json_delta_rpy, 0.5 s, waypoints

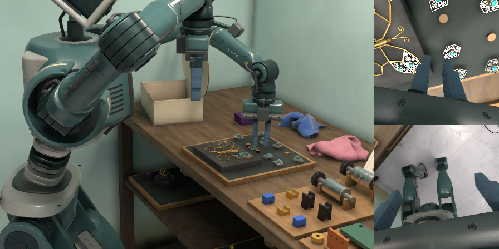R 323 -141 1171, 0 0 -100, 0 -100 0, 110. L 502 239 897, -1 -1 -100, 100 -4 -1, 19. Base. Camera 354 -1452 1567, -4 94 -35, 100 4 1

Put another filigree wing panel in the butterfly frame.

{"right": {"position": {"x": 0.0, "y": 0.1, "z": 0.0}}, "left": {"position": {"x": 24.6, "y": 10.8, "z": -6.2}, "rotation": {"roll": 0.8, "pitch": -0.2, "yaw": 11.9}}, "base": {"forward": 0.0, "left": -0.1, "turn_left": 0.0}}
